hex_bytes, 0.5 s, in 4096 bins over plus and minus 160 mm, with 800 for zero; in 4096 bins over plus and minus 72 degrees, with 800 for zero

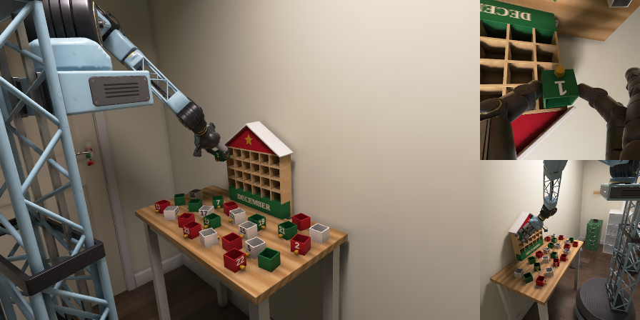R -120 303 1323, 29 71 64, -83 -16 54, 46, tips 0 -36 176, 30 100 174, 0 33 177, -30 95 176. Camera 562, -2 25 97, 100 7 0

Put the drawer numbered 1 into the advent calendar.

7947C085B8107F57F7CB9800800800800800800800800800800800800
